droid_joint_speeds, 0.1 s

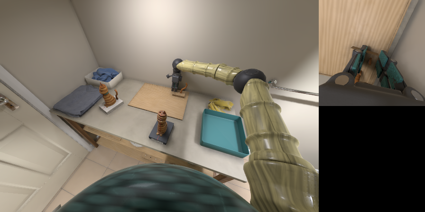R joints 94 20 72 64 101 77 -33, 942 -82 50, 0 0 -100, 97 -26 0, 36. Torso joints 608. Base. Head 4 46. Camera 130 5 657, 69 5 -72, 7 -100 0

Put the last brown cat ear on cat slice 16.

[0.00, 0.01, 0.00, 0.01, 0.00, 0.00, 0.05, 0.68, 0.000, 0.000, 0.000, 0.00, 0.00, 0.00]
